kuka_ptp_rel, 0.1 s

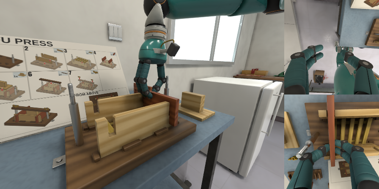R joints 94 88 -68 121 -80 82 146, 423 -267 100, 0 7 -100, 0 100 7, 5, tips 0 -10 144, 12 12 146, -12 11 146. L joints 111 85 -51 120 -61 108 -22, 375 243 273, 0 0 -100, 0 -100 0, 44, tips 0 31 146, 12 -30 147, -12 -30 147. Torso joints 420. Base. Head -36 15. Camera 177 -55 181, 78 -57 -26, -59 -81 0

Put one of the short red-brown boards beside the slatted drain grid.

R: PTP_REL {A1 -0.70, A2 0.10, A3 -0.07, A4 -0.16, A5 0.04, A6 -0.90, A7 -0.51}
R: GRIP(0.0)
L: GRIP(44.5)
